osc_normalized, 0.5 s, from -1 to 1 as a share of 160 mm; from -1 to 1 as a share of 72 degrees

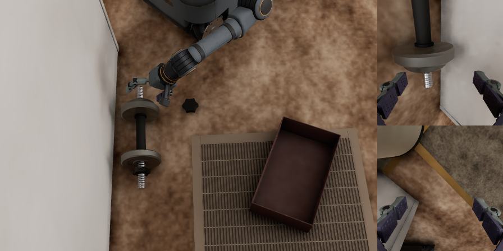R 640 -217 229, 0 0 -100, 0 -100 0, 106. L 544 233 139, 47 -44 -77, 56 -52 64, 106. Camera 918 920 1508, -26 -33 -91, -69 72 -6

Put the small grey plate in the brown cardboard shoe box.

[0.000, 0.000, 0.000, 0.000, 0.000, 0.000, -1.00, 0.060, -0.060, -0.382, 0.004, 0.001, 0.005, -1.00]
